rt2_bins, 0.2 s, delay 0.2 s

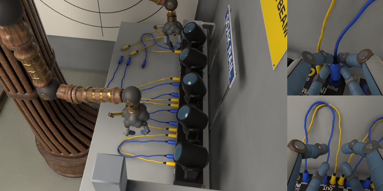R 545 -306 159, 8 1 -100, 57 82 6, 43, tips 0 -31 179, 32 0 179, 1 31 179, -31 0 179. L 696 362 67, 17 -35 -92, -67 64 -37, 21, tips 0 18 178, 16 -1 178, 2 -23 177, -25 3 177. Base. Camera 632 -955 1391, -5 57 -82, 99 12 2

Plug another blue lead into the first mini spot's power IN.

0 128 128 128 128 128 128 199 128 128 128 128 128 128 128 128 128 128 128 128 129 128 130 127 113 134 255 128 128 127 127 128 127 128 128 128 128 128 128 128 128 128
